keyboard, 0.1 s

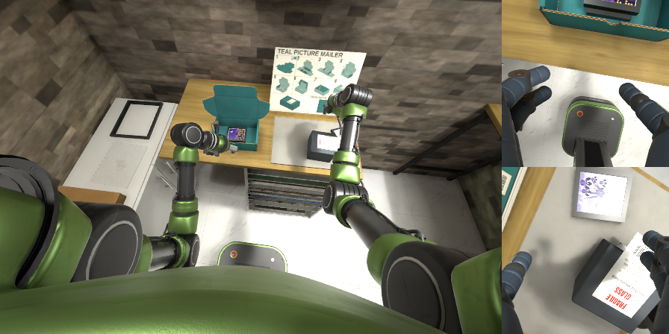R 376 680 583, 27 96 10, 45 -3 -89, 116, tips 0 -67 145, 12 66 147, -12 66 147. L -118 679 422, 1 94 34, 100 0 -3, 71, tips 0 45 145, 12 -44 146, -12 -43 146. Base. Camera 815, 0 89 46, 100 0 0

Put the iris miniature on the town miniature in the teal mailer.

R> d22 f4 w1 e3 x1
